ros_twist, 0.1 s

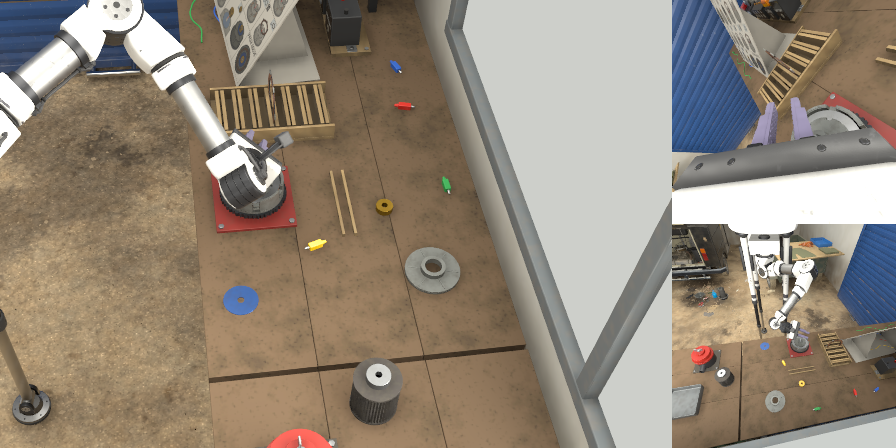R 708 260 938, 6 90 -43, 81 -30 -51, 20. Base. Camera 758 -1023 2274, 6 63 -78, 100 -2 6

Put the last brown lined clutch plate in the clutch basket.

twist: {linear: {x: 0.064, y: 0.209, z: 0.002}, angular: {x: -0.28, y: -0.86, z: 0.88}}
gripper: {position: 0.020}
cmd_vel: {linear: {x: 0.000, y: 0.000}, angular: {z: 0.00}}
